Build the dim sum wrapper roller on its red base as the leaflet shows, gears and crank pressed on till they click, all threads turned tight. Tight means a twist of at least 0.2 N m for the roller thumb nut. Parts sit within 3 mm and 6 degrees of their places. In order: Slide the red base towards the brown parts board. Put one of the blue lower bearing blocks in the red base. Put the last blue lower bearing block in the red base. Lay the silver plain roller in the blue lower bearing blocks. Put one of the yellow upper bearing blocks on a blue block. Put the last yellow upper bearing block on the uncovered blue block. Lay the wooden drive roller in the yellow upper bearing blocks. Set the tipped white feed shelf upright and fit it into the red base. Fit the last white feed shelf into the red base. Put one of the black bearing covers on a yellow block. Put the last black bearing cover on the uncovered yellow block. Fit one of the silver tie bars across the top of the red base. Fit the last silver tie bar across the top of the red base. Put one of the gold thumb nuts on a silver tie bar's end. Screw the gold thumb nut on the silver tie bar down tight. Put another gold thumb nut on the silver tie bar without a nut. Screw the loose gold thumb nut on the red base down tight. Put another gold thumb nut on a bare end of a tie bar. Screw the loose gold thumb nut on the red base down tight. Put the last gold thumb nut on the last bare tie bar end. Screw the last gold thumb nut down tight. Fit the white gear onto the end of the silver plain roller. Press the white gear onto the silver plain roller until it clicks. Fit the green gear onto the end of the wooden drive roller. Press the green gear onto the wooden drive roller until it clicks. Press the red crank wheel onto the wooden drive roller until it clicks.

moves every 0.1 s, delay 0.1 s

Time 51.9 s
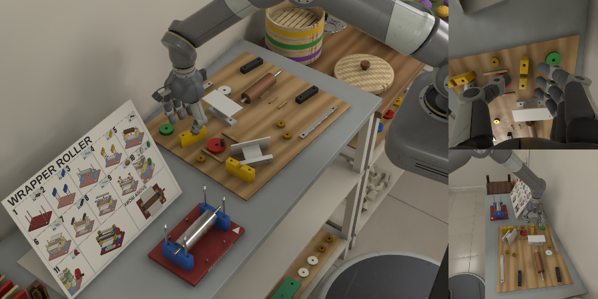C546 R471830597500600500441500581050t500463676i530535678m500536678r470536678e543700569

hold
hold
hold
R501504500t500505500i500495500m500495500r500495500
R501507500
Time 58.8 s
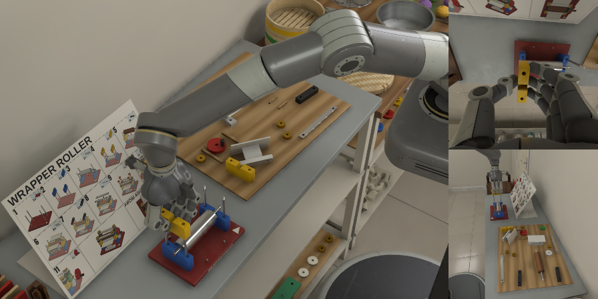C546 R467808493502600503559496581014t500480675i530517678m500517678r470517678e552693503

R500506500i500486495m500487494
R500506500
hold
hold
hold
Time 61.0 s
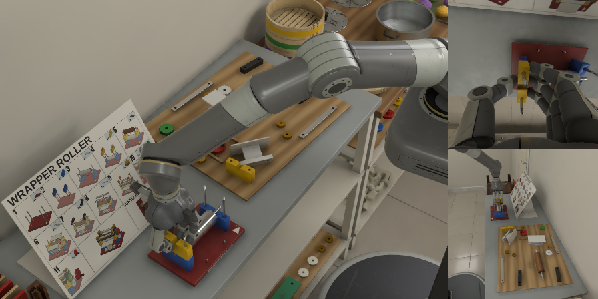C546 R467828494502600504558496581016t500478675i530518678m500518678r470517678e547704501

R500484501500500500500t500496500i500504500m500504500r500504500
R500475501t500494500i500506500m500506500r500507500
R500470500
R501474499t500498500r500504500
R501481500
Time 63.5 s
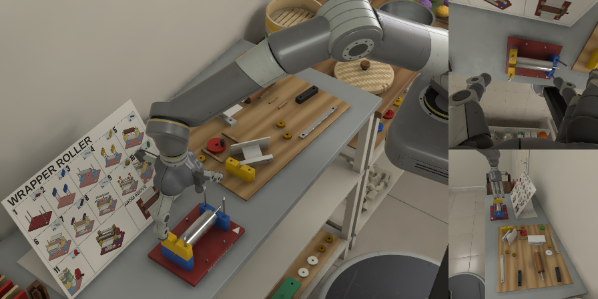C546 R477805502503600503543496590124t500424676i530625657m500571678r470619662e557682507

R541510535498479497500t500507500m500488500
R540510535499479497500t500507500m500495500
R540510537500479497500t500507500m500495500
R538511538500478497500t500508500
R534513540499475496500t500501500m500498500
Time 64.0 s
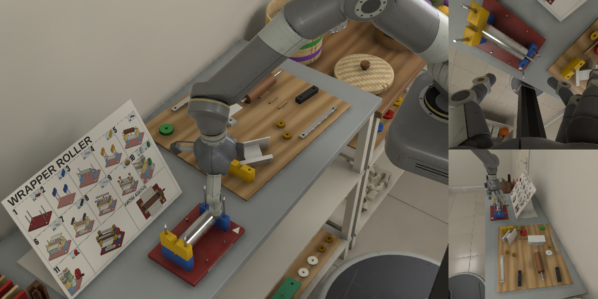C546 R497810520506600502508497600106t500432676i530625657m500561678r470619662e562672518

R529514543500473495500t500504500i500497502m500488500r500504497
R522515547501471495500t500501500i500501500m500499500r500506495
R514516548501469496500t500504500
R505516550501467495500t500504500e487509530
R498517550502466495500
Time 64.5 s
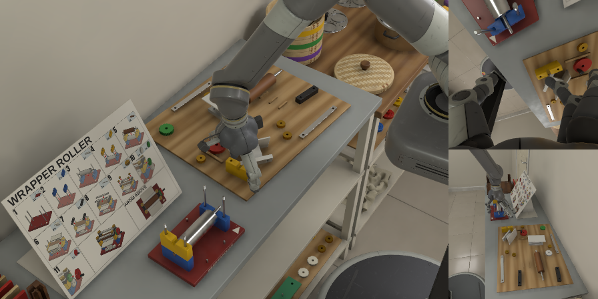C546 R509818545511599508453498588098t500436676i530624657m500557678r470624658e560670532

R494518547502469496500
R494518539502474497500
R497518524502483499500
R499517511501492500500
R499510503
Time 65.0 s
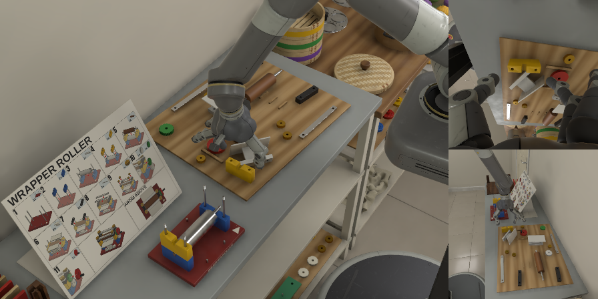C546 R507828565512598516418500558097t500438676i530625657m500558678r470625657e553677544

R499504501
hold
hold
hold
R501507501
R502514502
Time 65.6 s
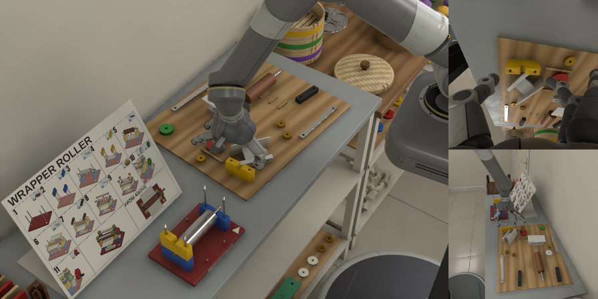C546 R506831565511598516418500557097t500438676i530625657m500558678r470625657e551680544

R502518502
R501519501
R501518501
R501515500
R500508500
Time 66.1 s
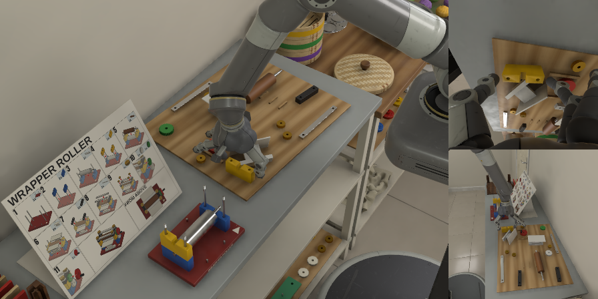C546 R507840566511598516418500557097t500438676i530625657m500558678r470625657e546687544

hold
hold
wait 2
Rt500505500m500495500
hold
Rm500495500
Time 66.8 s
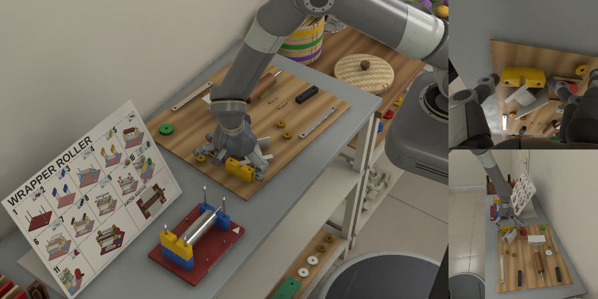C546 R507842566511598516418500557091t500441676i530625657m500555678r470625657e546687544

Rm500495500
Rt500502500m500495500
Rm500495500
Rt500503500m500495500
Rt500504500m500495500
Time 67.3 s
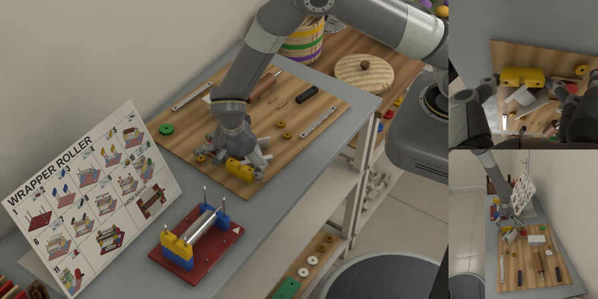C546 R507842566511598516418500557082t500444676i530625657m500549678r470625657e546687544

Rm500499500
Rt500508499i500497503m500487498r500498501
Rt500517498i500494505m500472495r500495504
Rt500525496i500493506m500460490r500491507
R500495500i500492506m500462491r500492506
R500485500t500527496i500492506m500460490r500494504
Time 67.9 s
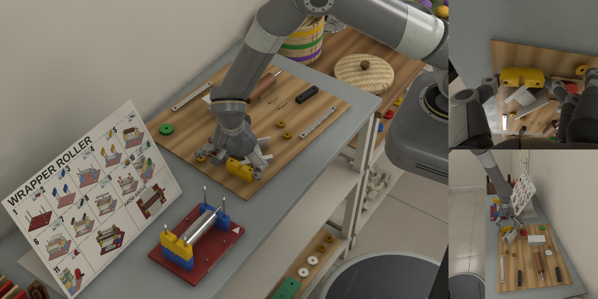C546 R507842566511598516418500557078t500446676i530619661m500547678r470614666e546687544

R499474497i500492506r500498502
R497465490i500492505
R493462479i500492505r500502499
R489465468i500492505
R486469460501501499500i500492505
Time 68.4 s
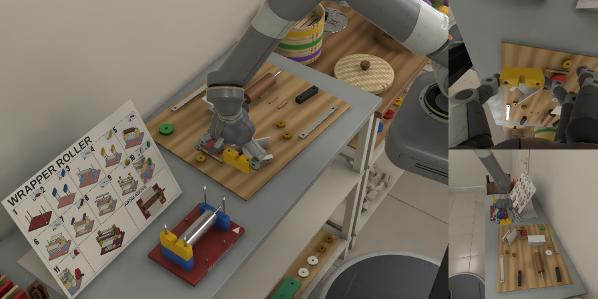C546 R505825559511598516418500557077t500446676i530607669m500547678r470609669e553677542

R485470458501502499500i500492505
R485470457i500492504
R486470458
R486472460499501500500
R486474463i500497501r500501499
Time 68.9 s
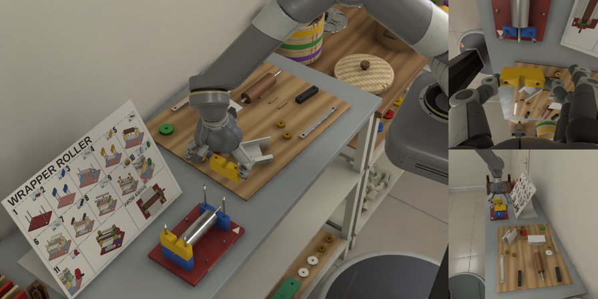C546 R497808536511598517419499559077t500446676i530597675m500547678r470607671e559672530

R489484471
R493497482
R497505491
R499504497
hold
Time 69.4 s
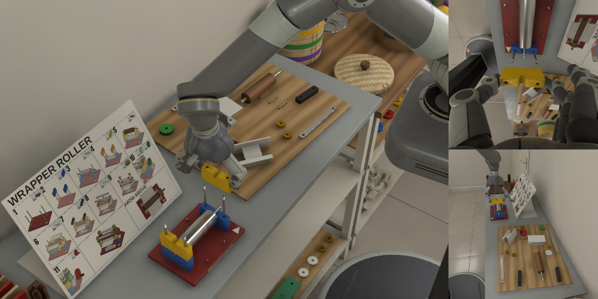C546 R493804525512598516420500559077t500446676i530594676m500547678r470603673e559672525

hold
hold
hold
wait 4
R497503498499501501500
R494506496
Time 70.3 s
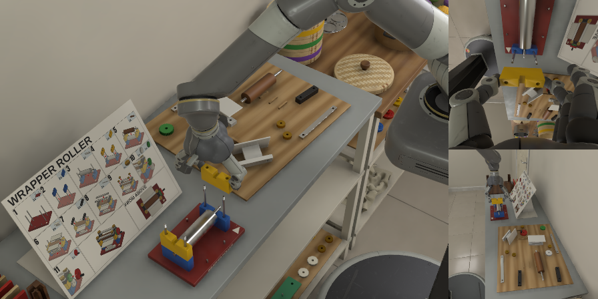C546 R493804525511598516420500559077t500446676i530594676m500547678r470603673e559672525

R494507496499501501500
R496507498499500501500
R499507500499500501500
R500506500
R501506500
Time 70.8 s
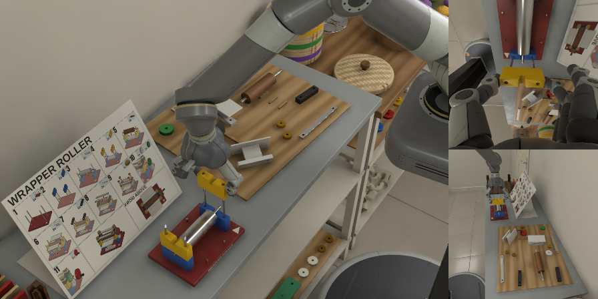C546 R490809523510599514420500560077t500446676i530594676m500547678r470603673e557675525

R501505500
R500503500
hold
hold
hold
R500507500
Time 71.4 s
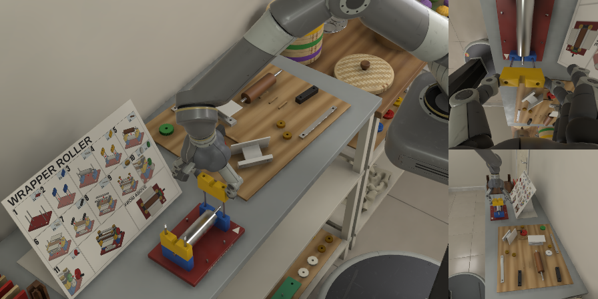C546 R490810523510599514420500560077t500446676i530594676m500547678r470603673e556676525

R500516500
R500524500
R501531500
R501531499
R500524500
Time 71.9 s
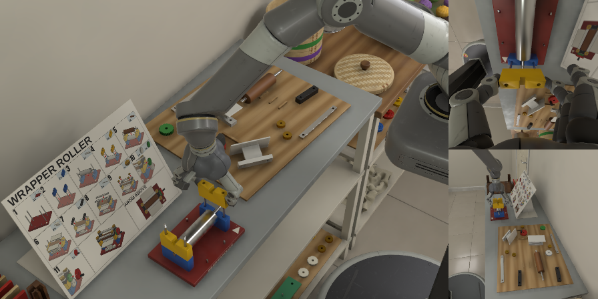C546 R490820523510599514420500560077t500446676i530594676m500547677r470603673e552681524

R499518500
R499512500
R499505499
hold
hold
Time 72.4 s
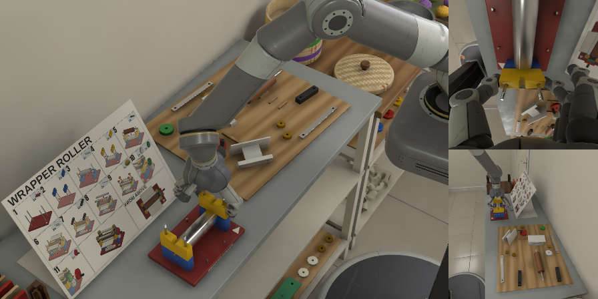C546 R490828523510599514420499560077t500446676i530594676m500547677r470603673e549686523

R500501499t500514499m500479497r500502499
Rt500501500m500500501r500501500
Rt500499500m500502501
R500499499t500498500m500503501
R499490500t500496500m500503500r500499501
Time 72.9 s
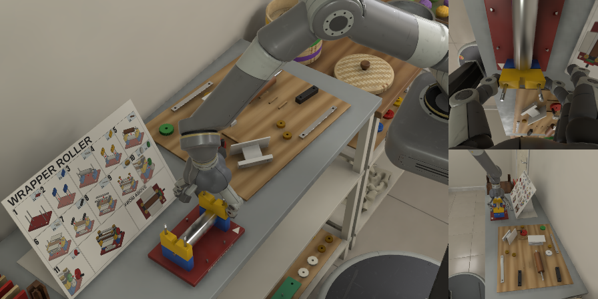C546 R490828523509599515420498560081t500445676i530594676m500549678r470603673e549686523

R500480500t500493500i500509496m500508500r500506496
R500470501t500493500i500519490r500513491
R500465501t500497500i500520489r500511492
R500470500i500517489r500511492
R501479500t500501500i500512490r500510492
